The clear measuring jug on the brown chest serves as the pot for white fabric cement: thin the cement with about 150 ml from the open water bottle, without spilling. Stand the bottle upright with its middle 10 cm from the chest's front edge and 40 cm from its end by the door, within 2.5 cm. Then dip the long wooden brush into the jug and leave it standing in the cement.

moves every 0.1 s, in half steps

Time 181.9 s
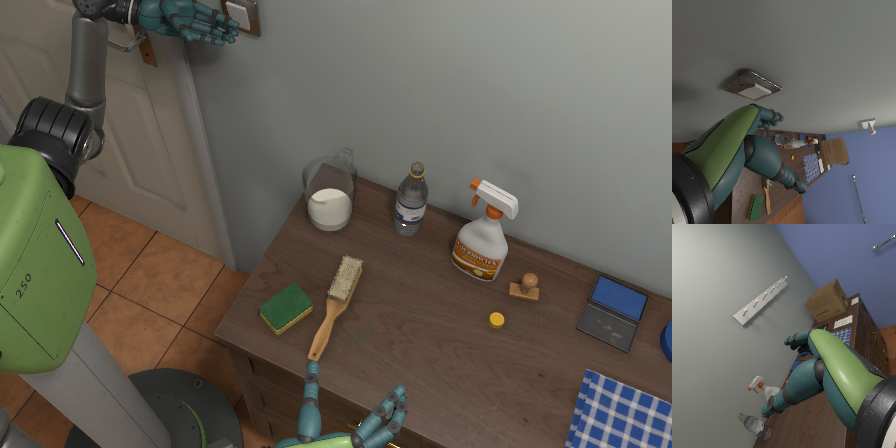C557 R510705320536515592593488465096t515488623i521606624m504606625r487607622l472604602e423774286 L447704486577504436442460429096t515512623i521394624m504394625r487393622l472396602e368772479

hold
L506502497
L514506492502504501500
L528512484506506501500
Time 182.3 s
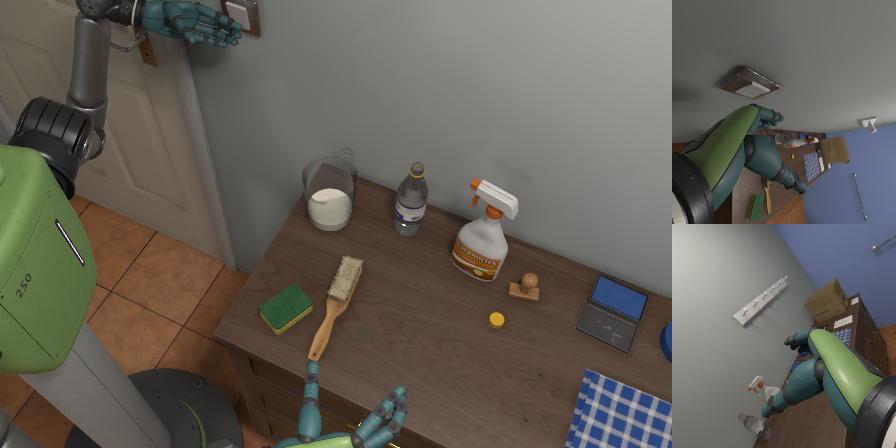C557 R510705320536515592593488465096t515488623i521606624m504606625r487607622l472604602e423774286 L449705484575505434441461429096t515512623i521394624m504394625r487393622l472396602e369772479

L543516474508510502500
L559522465511514502500
L573528457514516504500
L584534451516518505500
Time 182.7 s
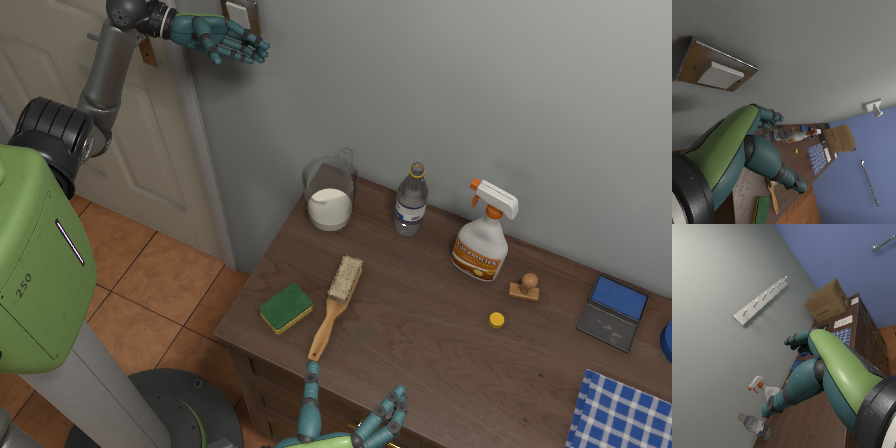C557 R510705320536515592593488465096t515488623i521606624m504606625r487607622l472604602e423774286 L463711476568512427434466433096t515512623i521394624m504394625r487393622l472396602e372772481

L588534447516518505500
L590536448517518503500
L588536447517518503500
L584534451514512504500
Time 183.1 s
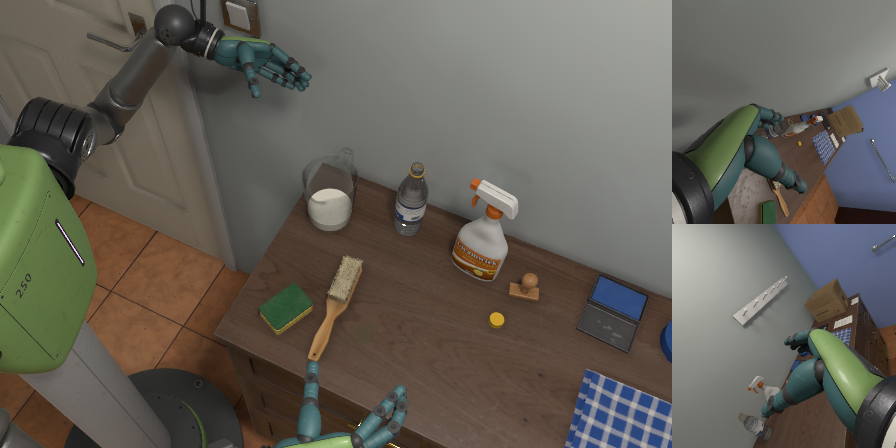C557 R510705320536515592593488465096t515488623i521606624m504606625r487607622l472604602e423774286 L481719464557523421426472439096t515512623i521394624m504394625r487393622l472396602e379768487

L581534457514504504500
L571536465514494504500
L563534472511484504500
L555534476510474503500
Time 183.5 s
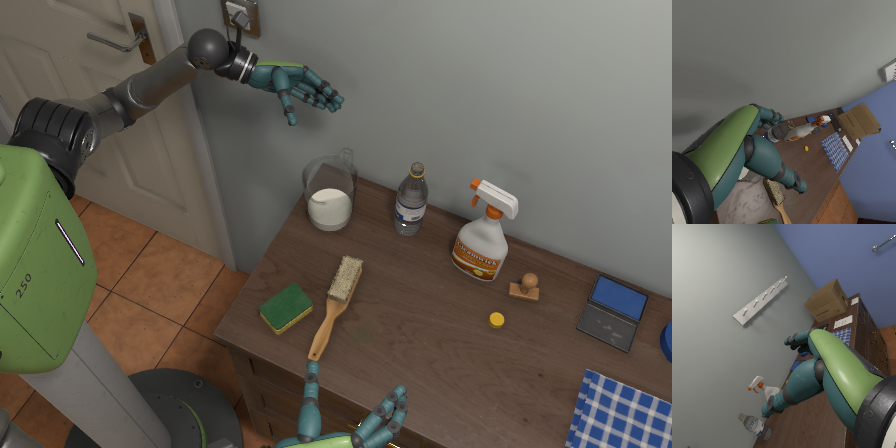C557 R510705320536515592593488465096t515488623i521606624m504606625r487607622l472604602e423774286 L496727457560531427431475432096t515512623i521394624m504394625r487393622l472396602e387763492

L548534481510466503500
L544532484510462503500
L543530486509462501500
L545532487509462501500
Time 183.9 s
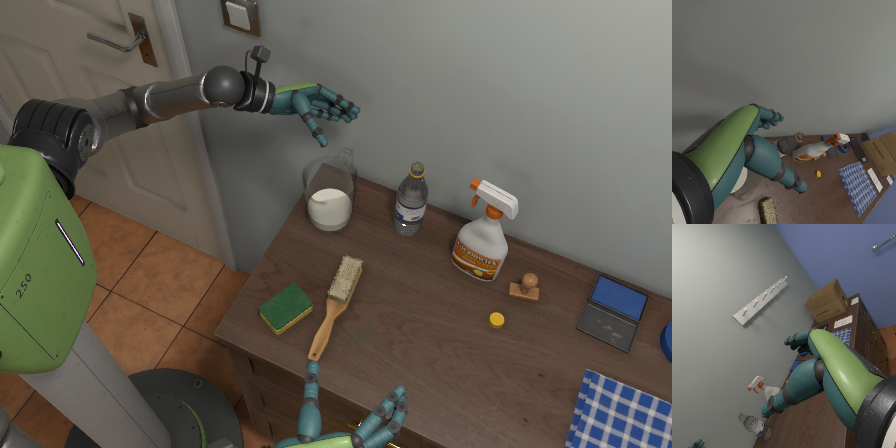C557 R510705320536515592593488465096t515488623i521606624m504606625r487607622l472604602e423774286 L507734454577536448452479415096t515512623i521394624m504394625r487393622l472396602e396762492

L546532485509462501500
L546532485511462502500
L544534484510462503500
L545534482508462502500
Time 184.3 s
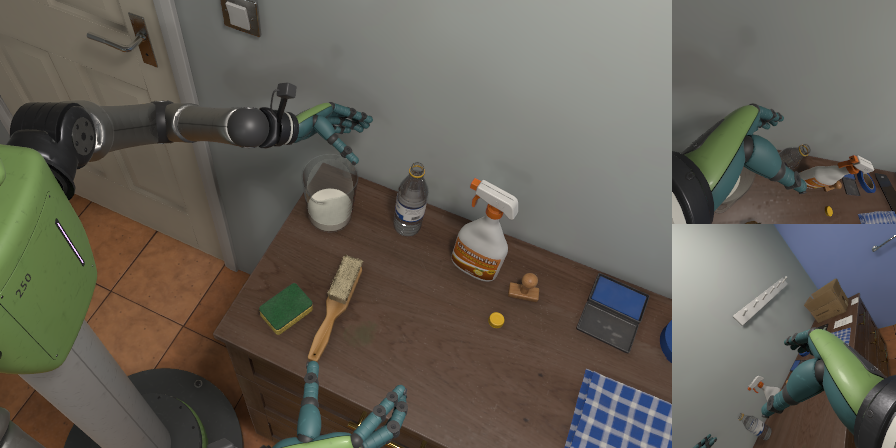C557 R510705320536515592593488465096t515488623i521606624m504606625r487607622l472604602e423774286 L517742452588540474478485404096t515512623i521394624m504394625r487393622l472396602e412766485

L546532480508464502500
L548532481510464503500
L547534483509462501500e570514432
L548534481509462501500e565510431
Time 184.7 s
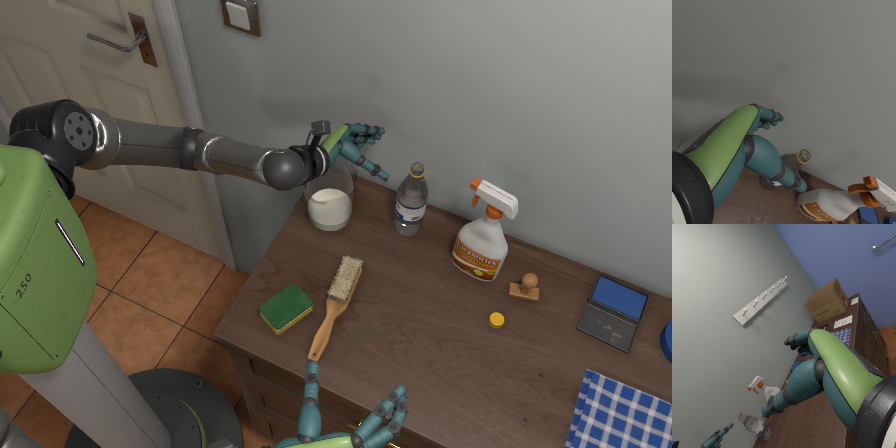C557 R510705320536515592593488465096t515488623i521606624m504606625r487607622l472604602e423774286 L527749449591542502506491401096t515512623i521394624m504394625r487393622l472396602e428770471

L548534481508462502500e563506428
L547532483508464502500e556506419
L547532483508466502500e549510411
L540528484508470502500e540508410
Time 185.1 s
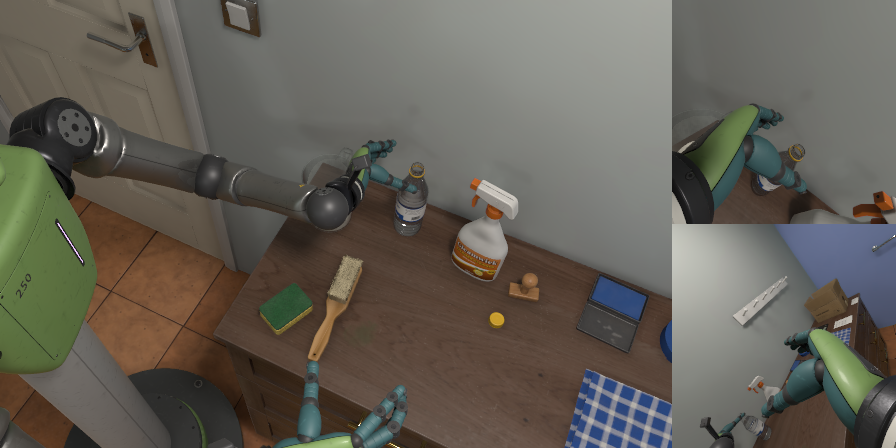C557 R510705320536515592593488465096t515488623i521606624m504606625r487607622l472604602e423774286 L538756446586543528532497405096t515512623i521394624m504394625r487393622l472396602e440772453

L533522487506474501500e531504419
L524518491504480500500e521502436
L516512493503486499500e513500454
L509506496e508500474
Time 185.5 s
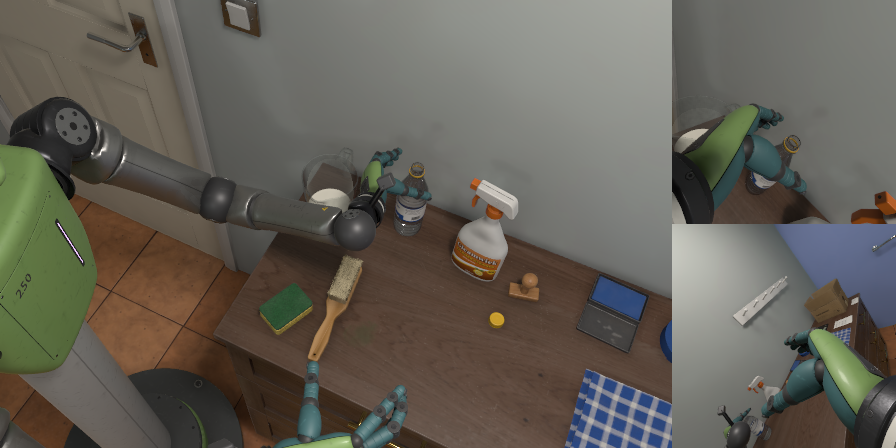C557 R510705320536515592593488465096t515488623i521606624m504606625r487607622l472604602e423774286 L542759445581542540545500411096t515512623i521394624m504394625r487393622l472396602e446772439

L504502500500498500500
hold
hold
L500502500
L502508501
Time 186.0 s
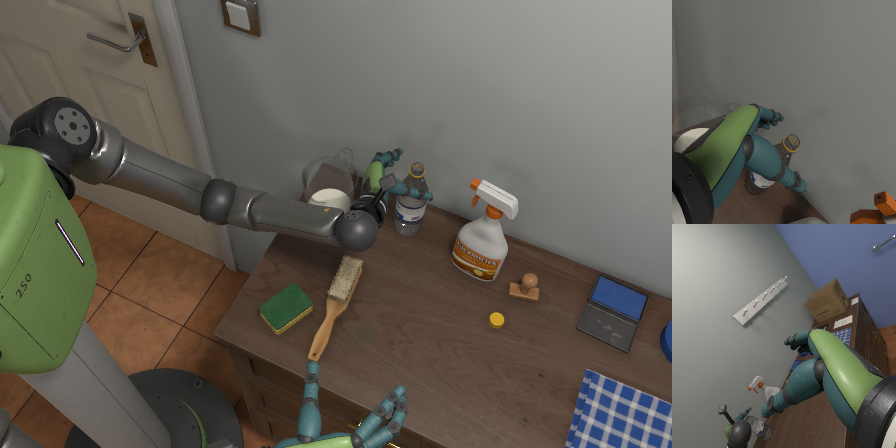C557 R510705320536514592593488465096t515488623i521606624m504606625r487607622l472604602e423774286 L542759445581542541545500411096t515512623i521394624m504394625r487393622l472396602e446772438

L503516502e492510486
L504528505e487516479
L506536506e487514483
L508542507e490508494
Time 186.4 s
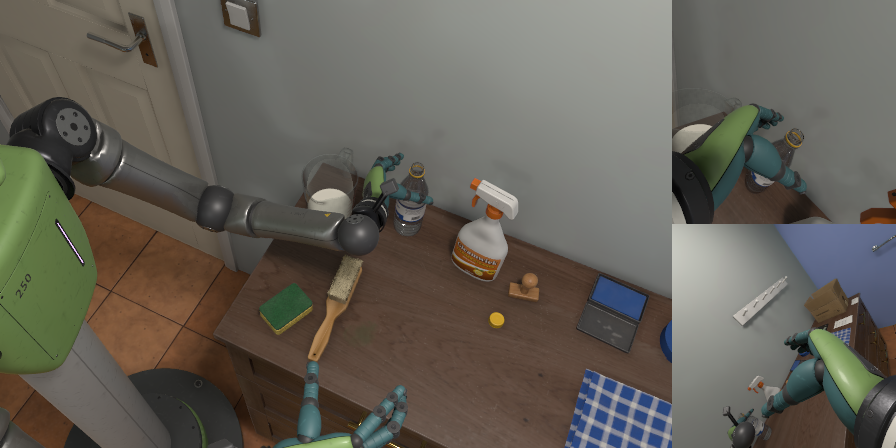C557 R510705320536514592593488465096t515488623i521606624m504606625r487607622l472604602e423774286 L543765446581542541545500411096t515512623i521394624m504394625r487393622l472396602e444775435

L509546508
L510546506
L509546508
L509546508
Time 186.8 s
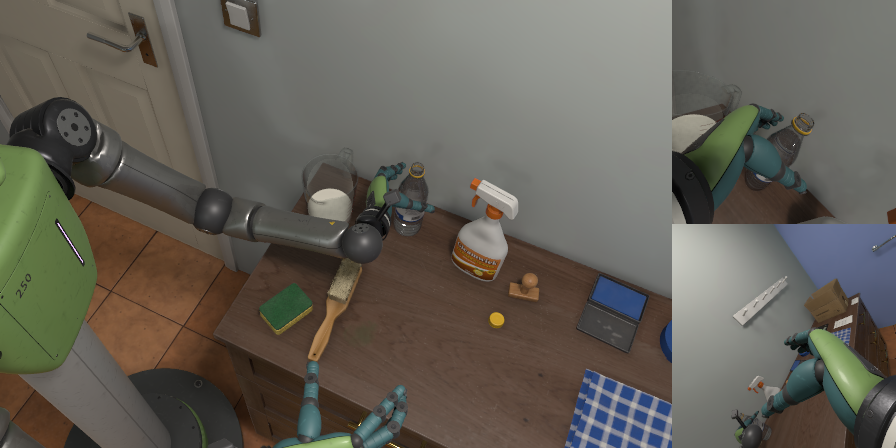C557 R510705320536514592593488465096t515488623i521606624m504606625r487607622l472604602e423774286 L546775448581542541545500411096t515512623i521394624m504394625r487393622l472396602e442776434

L508546507
L508544507
L508542507502500501500
L506530506
